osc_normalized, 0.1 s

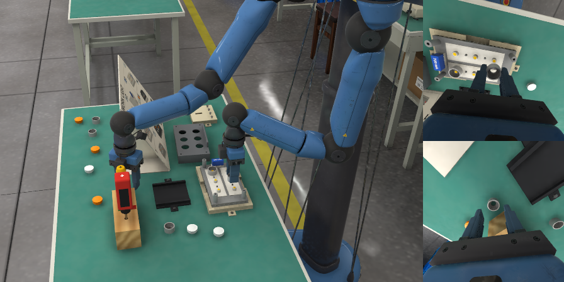R 631 -156 62, 1 0 -100, -66 75 0, 46. L 340 8 92, 0 0 -100, 32 95 0, 31. Base. Camera 1062 1086 1089, -42 -71 -56, -86 51 1

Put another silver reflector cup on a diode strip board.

[-0.002, 0.003, -0.054, 0.000, 0.000, 0.000, 0.02, -0.012, 0.004, -0.050, 0.000, 0.000, 0.000, 0.42, 0.000, 0.000, 0.000]
